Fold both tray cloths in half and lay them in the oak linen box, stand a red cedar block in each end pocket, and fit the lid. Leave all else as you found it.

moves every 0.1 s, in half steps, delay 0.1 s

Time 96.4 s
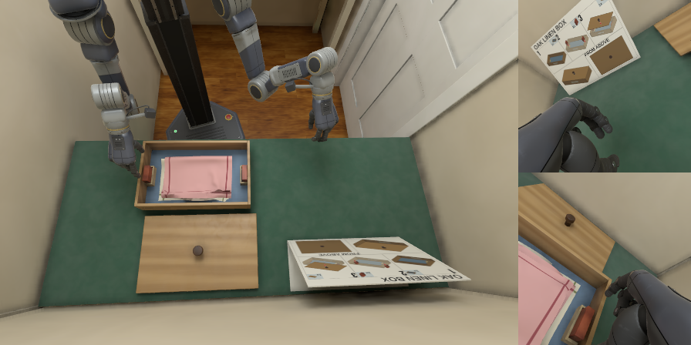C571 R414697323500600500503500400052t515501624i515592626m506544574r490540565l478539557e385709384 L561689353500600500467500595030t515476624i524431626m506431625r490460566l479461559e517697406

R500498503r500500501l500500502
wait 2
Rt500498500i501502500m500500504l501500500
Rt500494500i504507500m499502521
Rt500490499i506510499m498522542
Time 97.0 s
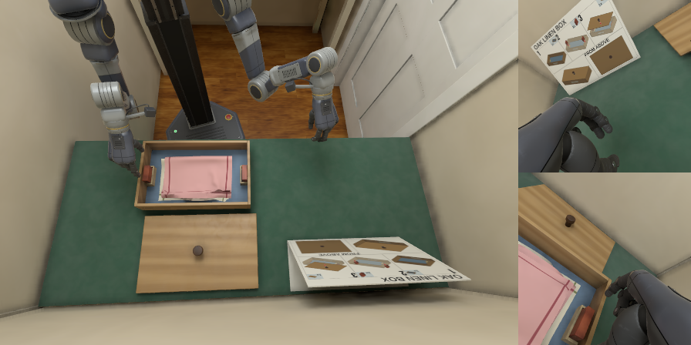C571 R414696324500600500503500400052t515501624i515593626m506544575r490540566l478539560e385709383 L561689353500600500467500595030t515476624i524431626m506431625r490460566l479461559e517697406

Rt500489499i506511499m500555545
Ri505506499m501553528
Ri503504499m502540508
Rm501517500
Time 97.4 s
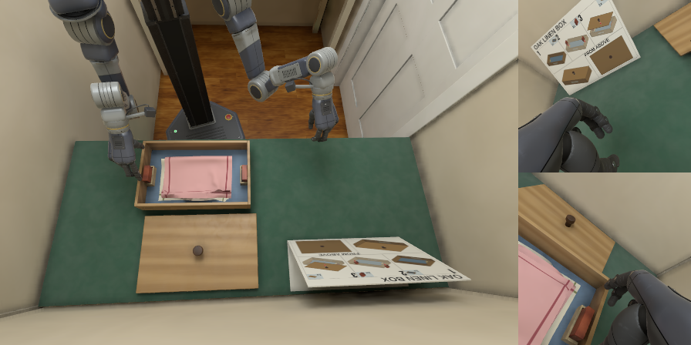C571 R414696324500600500503500400093t515489623i522605624m505589626r490540566l479539559e385709383 L561689353500600500467500595030t515476624i524431626m506431625r490460566l479461559e517697406

hold
hold
R511500482498496501500t500511501i500489501m500493499 L493498498500504500500
R525502462498492501500t500516501i500483501m500489499 L485498492500506500500
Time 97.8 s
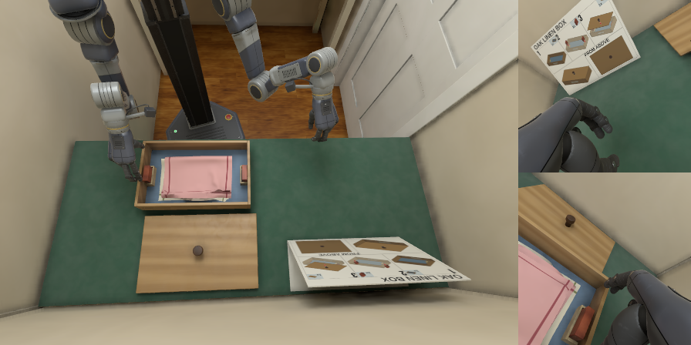C571 R414696324500600500503500400096t515488623i524606624m506606626r490540566l479539559e385709383 L561689353500600500467500595030t515476624i524431626m506431625r490460566l479461559e517697406

R539504445499490498500t500515501i500485501m500489500 L477498486500506500500
R549506431499490498500t500512500i500487500m500487500 L470496484500508500500
R555506426497488500500t500506500i500494500m500488500 L469496482500510500500
R556506424496488498500t500506500i500495500m500488500 L469496482500510500500
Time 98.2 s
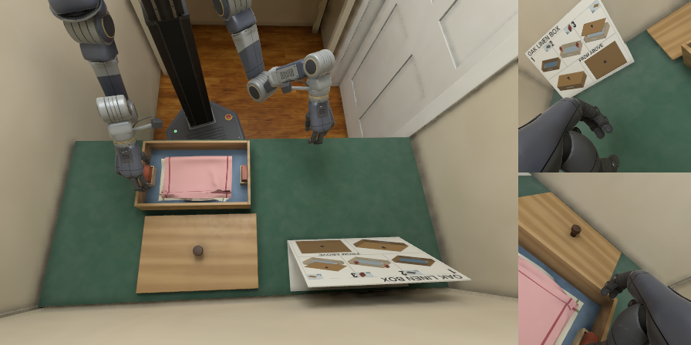C571 R423698312500600500510500401070t515505624i524588625m506592625r490540566l479539559e387706375 L557689350500600500472500596030t515476624i524431626m506431625r490460566l479461559e516697405

R556504422496488498500t500505500i500496500m500495500 L469494482500510500500
R555504420496488498500t501500500i500499500m500499500 L467494481500510500500
R556506422496486498500t500505500i500497500m500498500r500500499 L467496481500510500500
R556506422496486498500t500502500m500498500r500499500 L469496482498510501500
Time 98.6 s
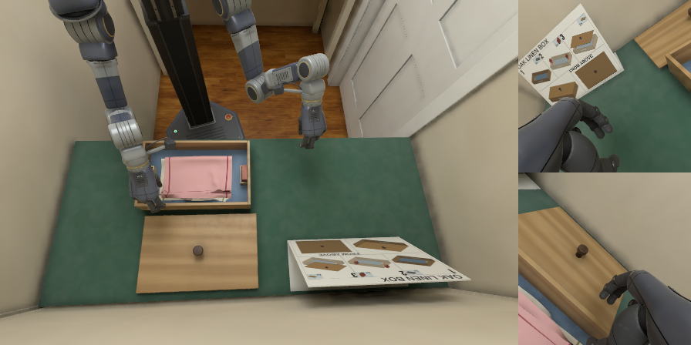C571 R435699294500600498520498402056t515511624i523582625m506582625r490540566l479539559e390699364 L550688345500600500480500598030t515476624i524431626m506431625r490460566l479461559e515697403

R556504422496488498500t500507500i500496500m500497500r500500499 L469496482498510501500
R558504423495488497500t500499500i500499500m500499500r500500501e520456453 L467496481500508500500
R556506422495486497500t500499500i500501500 L467496481500510500500
R554506421496488498500 L469496482500510500500
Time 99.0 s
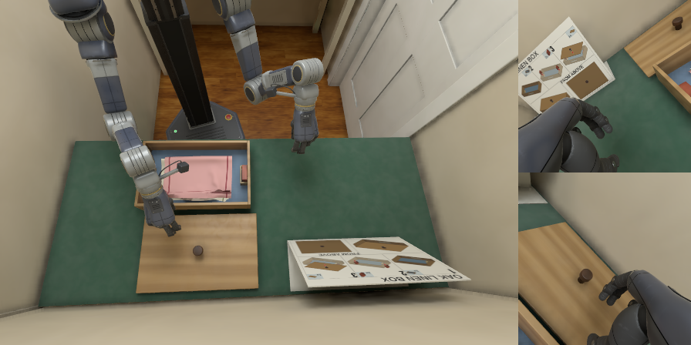C571 R449701276501600496529496404049t515516624i523579625m506580625r490540566l479539559e395690354 L543687341500600500487500599030t515476624i524431626m506431625r490460566l479461559e513697402

R555504426496488498500i500501500 L470496484500510500500
R551504431496488498500 L471496485500508500500
R539502445496490498500 L477496488500506500500
R525500462496494498500 L482496492500504500500
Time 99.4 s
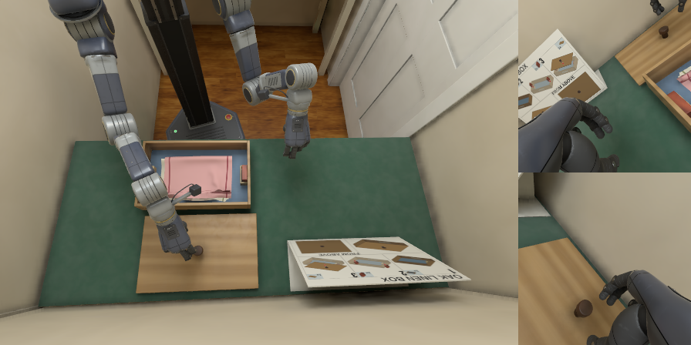C571 R461703259502600495539495408052t515513624i524580625m506580625r490540567l479539559e404678345 L537687337500600500495500600030t515476624i524431626m506431625r490460566l479461559e512696400

R513498481
hold
hold
hold
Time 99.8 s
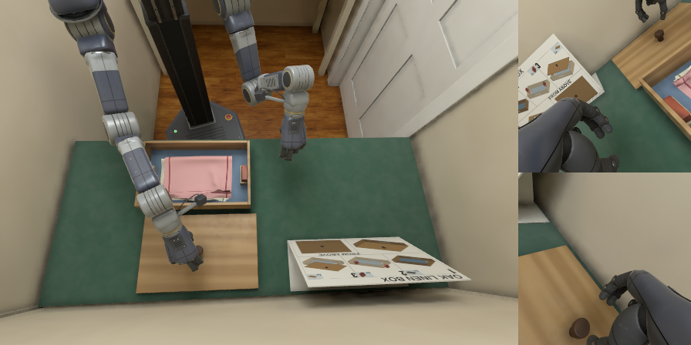C571 R465703254503600494541493409052t515513624i524580625m506580625r490540567l479539559e407672342 L534687335500600500496500600030t515476624i524431626m506431625r490460566l479461559e511696399

hold
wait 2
R498500501
hold
hold
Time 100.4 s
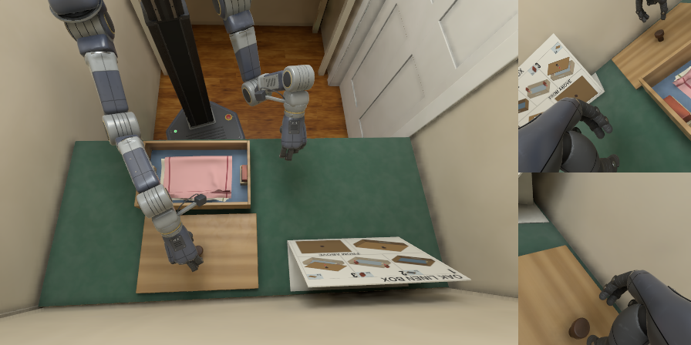C571 R465703254503600494541493409052t515513624i524580625m506580625r490540567l479539559e407672342 L535687335500600500496500600030t515476624i524431626m506431625r490460566l479461559e511696399

hold
R497520503
R495544504
R497554503
R497554503500498500500
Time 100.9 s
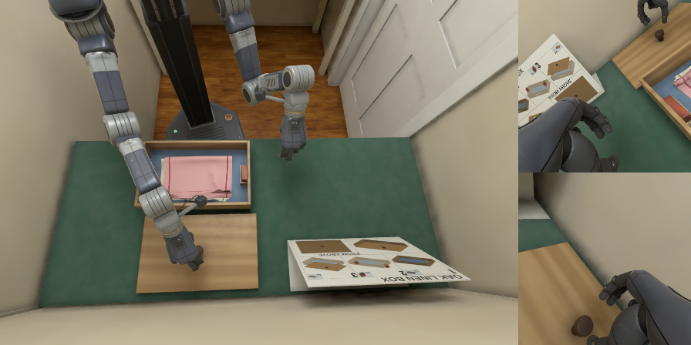C571 R464708254503600494541493409052t515513624i524580625m506580625r490540567l479539559e407674343 L535687335500600500496500600030t515476624i524431626m506431625r490460566l479461559e511696399

R498552504
R498550504
R500544503
R498536501
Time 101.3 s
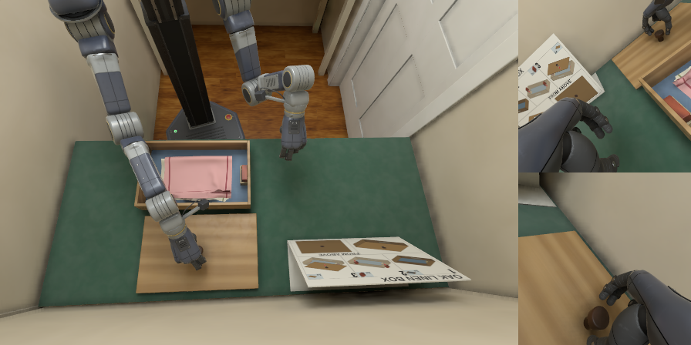C571 R464720254503600494542493409052t515513624i524580625m506580625r490540567l479539559e407677345 L535687335500600500496500600030t515476624i524431626m506431625r490460566l479461559e511696399

R497520503
R498506504
hold
hold
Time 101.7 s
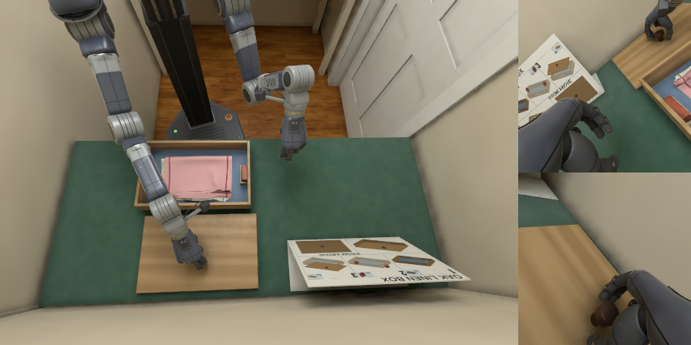C571 R464725254503600494542493409051t515514624i524580625m506580625r490540567l479539559e408678346 L535686335500600500496500600030t515476624i524431626m506431625r490460566l479461559e511696399

Rt500504500i500496500m500496500
R500504503t500512500i500488500m500488500
Ri500488500m500488500
Rt500512500i500488500m500488500
Rt501511500i500488500m500489500
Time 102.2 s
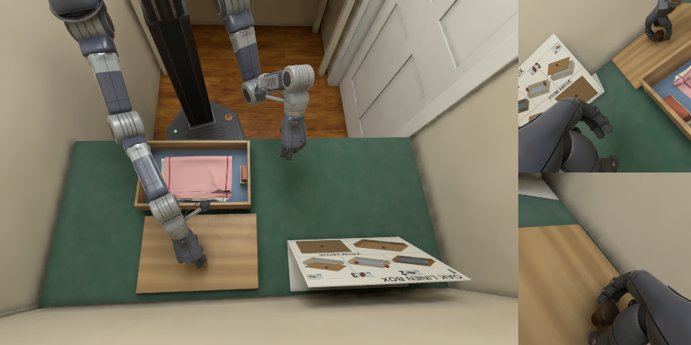C571 R464725254503600494542493409035t514520625i524571625m506570625r490540567l479539559e408677346 L534686335500600500496500600030t515476624i524431626m506431625r490460566l479461559e511696399

Rt501511500i500495500m500495500
Rt500505500i500495500m500495500
Rt500506500i500499500m500500499
Rt501512496i499494498m500494497r500500498l500500499
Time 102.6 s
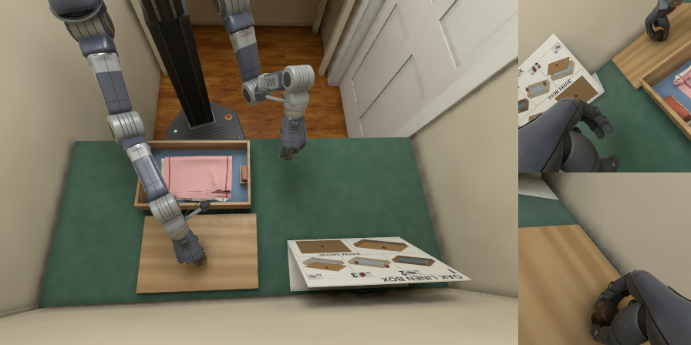C571 R464725254503600494542493409018t515529625i524561626m506561626r490540567l479539559e408677346 L535687335500600500496500600030t515476624i524431626m506431625r490460566l479461559e511696399

Rt502523492i498489496m500490495r500500497l500500497
Rt503526490i498487495m499488495
Rt503524491i498488496r500500497
Rt503525491i498488496m499488495r500500497l501501498
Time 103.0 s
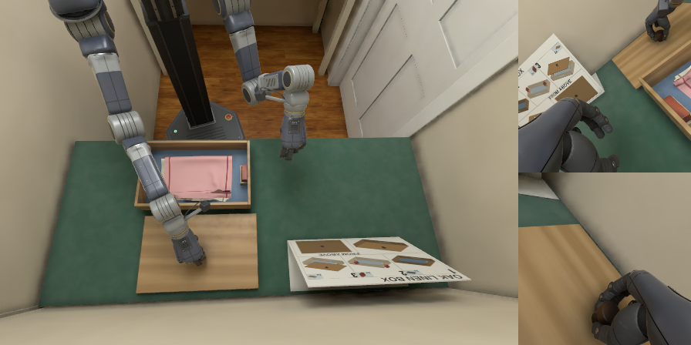C571 R464725254503600494542493409014t515531624i524560625m506560625r490540564l479540557e408678346 L535686335500600500496500600030t515476624i524431626m506431625r490460566l479461559e511696399

R498500501r500500497l501501498
R498492501t503524491r500500497l500501498
R500480500
R500464500t502522492m500489496r500500497l500500498
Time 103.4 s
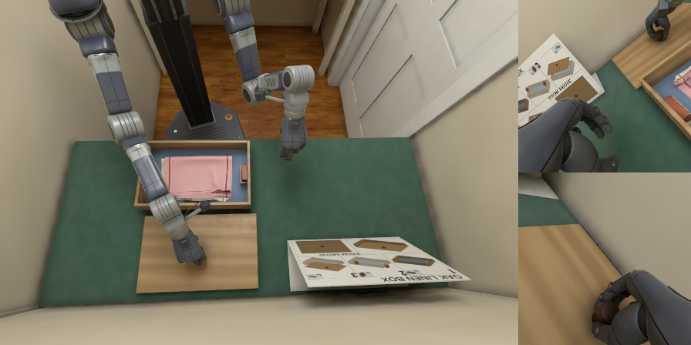C571 R464725254503600494542494409014t515531624i524560625m505560625r490540560l479541554e408678346 L535687335500600501496499600030t515476624i524431626m506431625r490460566l479461559e511696399

R500446500497502500500t502521492i498489496m500490496
R500434503t502520493r500501498l500501498
R498424504t502519494i498490497m500491496l500501498 L498498504
R500422503t501518494r499501499
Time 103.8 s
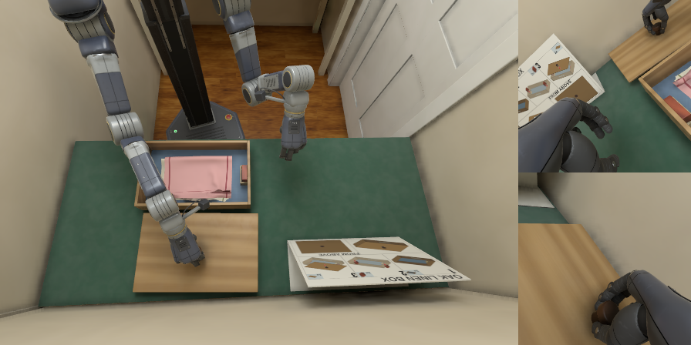C571 R464715254502600494541493409014t515531624i524560625m506560625r491541558l479541552e407677345 L535686335500600500496500600030t515476624i524431626m506431625r490460566l479461559e511696399

R500428503t501517494i498491497r499501499
R500442503t501517495
R498452501t501516495m500492497r500501499
R498470504r500502499
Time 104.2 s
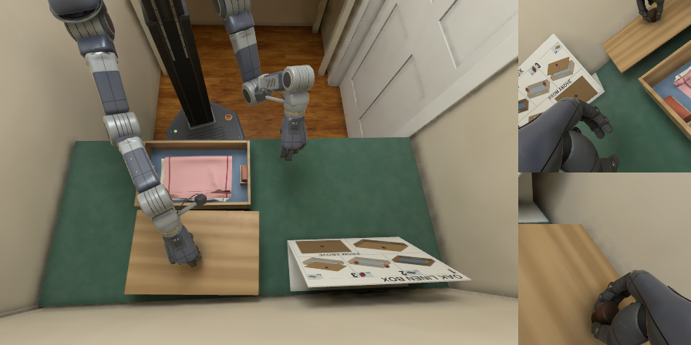C571 R465702254502600493541493409014t515531624i524560625m506560625r490542557l478542551e408673343 L535687335500600501496499600030t515476624i524431626m506431625r490460566l479461559e511696399

Ri498492497
hold
hold
hold
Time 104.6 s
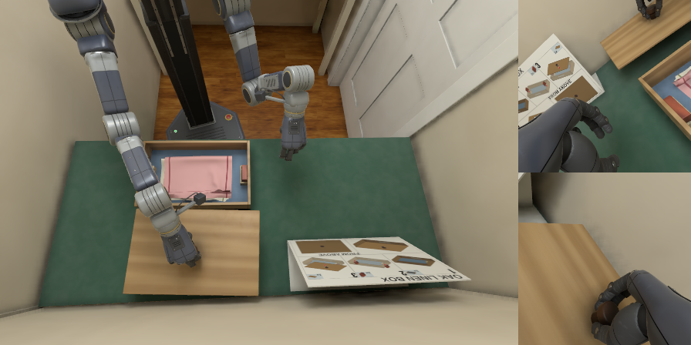C571 R465700254502600493541493409014t515531624i524560625m506560626r490543556l478542551e408671342 L535687335500600501496499600030t515476624i524431626m506431625r490460566l479461559e511696399

hold
hold
R500492506
hold
hold
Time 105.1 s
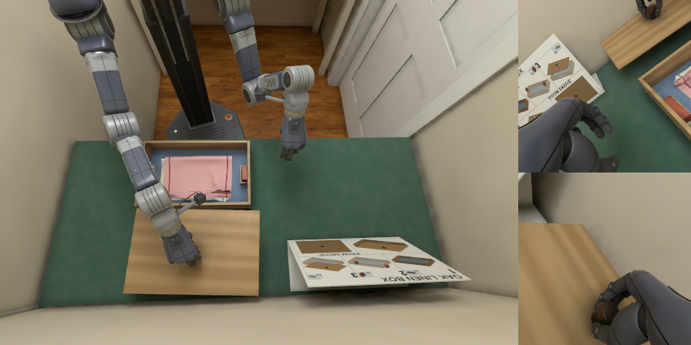C571 R465700254502600493541493409014t515531624i524560625m506560626r490543556l478542551e408672342 L535687335500600501496499600030t515476624i524431626m506431625r490460566l479461559e511696399

hold
R497492524
R497492548500498500500e481532514
R497494569498498501500e476544521
R499492581498498501500
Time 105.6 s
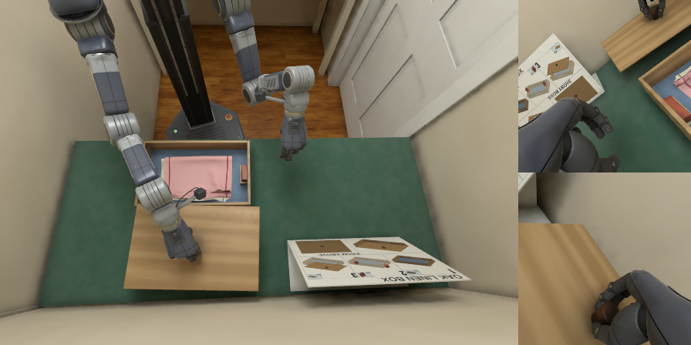C571 R464700259502600493541493409014t515531624i524560625m506560626r490543556l478542551e406676344 L535687335500600501496499600030t515476624i524431626m506431625r490460566l479461559e511696399

R497492585500498503500
R497492585500498503500
R499492584500498503500
R497494585500498503500
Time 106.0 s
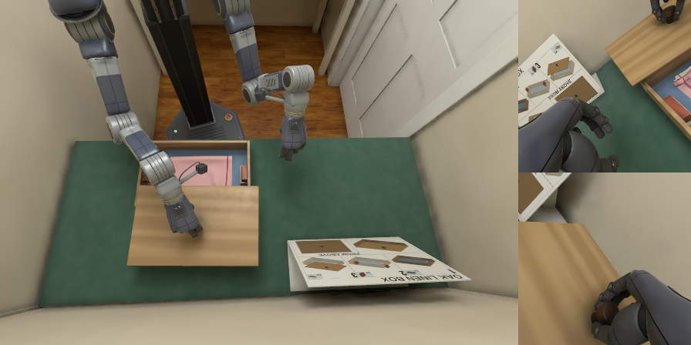C571 R464699276501600492543492410014t515531624i524560625m506560626r490543556l478542551e401687351 L535687335500600500496499600030t515476624i524431626m506431625r490460566l479461559e511696399

R497494585500498503500
R494494585500498503500
R493494583500498503500
R490494583501498502500
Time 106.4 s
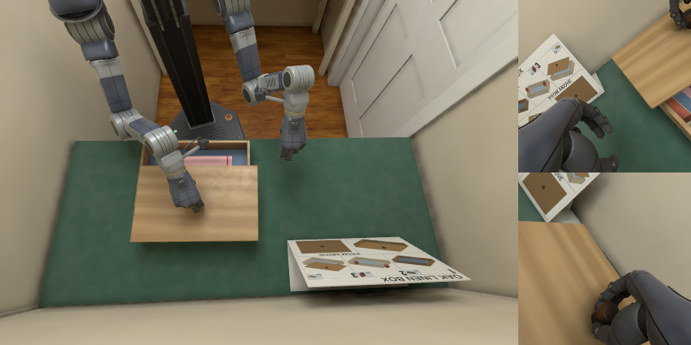C571 R463699295500600491544492411014t515531624i524560625m506560626r490543556l478542551e399695359 L535687335500600501496499600030t515476624i524431626m506431625r490460566l479461559e511696399

R489496584503498503500t500516495m500492496
R486496581504498502500e490520528
R483496578504500502500e487518525
R481498572504500502500
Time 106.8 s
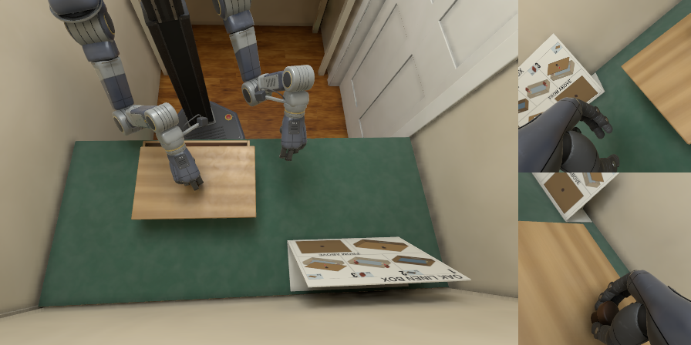C571 R461699313499600492545494411014t515531624i524560625m506560626r490543556l478542551e397701367 L535687335500600500496500600030t515476624i524431626m506431625r490460566l479461559e511696399

R488504556504500499500
R495508534
R500504516
R500498506
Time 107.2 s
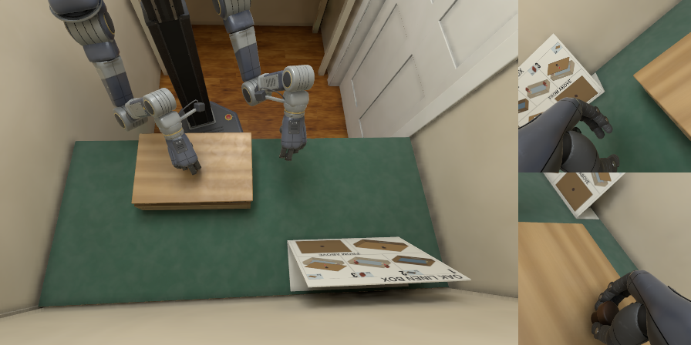C571 R458701325499600494545496411014t515531624i524560625m506560626r490543556l478542551e395705373 L534687335500600500496500600030t515476624i524431626m506431625r490460566l479461559e511696399

hold
hold
hold
hold
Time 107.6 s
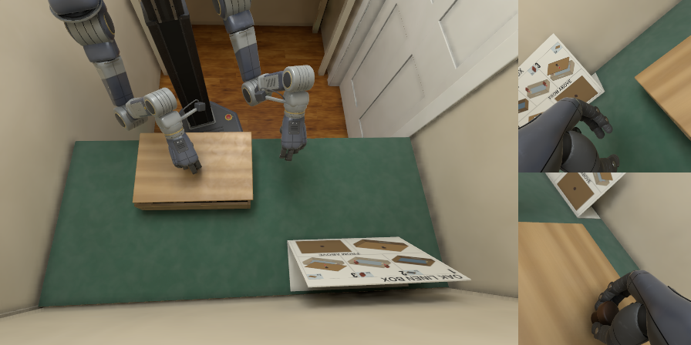C571 R458701325499600495545496411014t515531624i524560625m506560626r490543556l478542551e395705374 L535687335500600500496500600030t515476624i524431626m506431625r490460566l479461559e511696399

hold
R500496500
hold
hold
